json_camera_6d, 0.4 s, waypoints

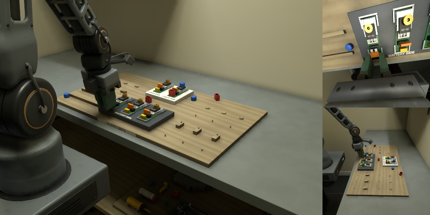R -155 -15 906, 12 83 54, 78 26 -57, 18. Base. Camera 426, -2 -90 -43
{"arm": {"position": [-0.155, -0.015, 0.906], "rotation": [0.618, -0.488, 0.616, 0.777, 0.260, -0.574], "gripper": 0.018}, "base": [0.000, 0.000, 0.000]}

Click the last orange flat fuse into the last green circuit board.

{"arm": {"position": [-0.163, -0.037, 0.902], "rotation": [0.628, -0.386, 0.676, 0.777, 0.260, -0.574], "gripper": 0.000}, "base": [0.000, 0.000, 0.000]}
